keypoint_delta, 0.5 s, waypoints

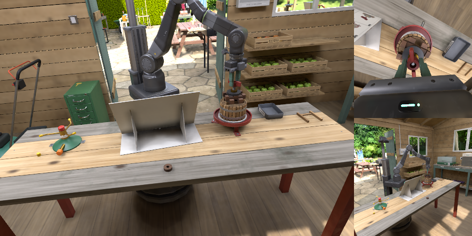R 267 411 1044, 0 100 0, 83 0 55, 32. Base. Camera 663, -3 50 87, 100 7 0

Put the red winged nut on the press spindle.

R500501500523501534476501464 B500500500
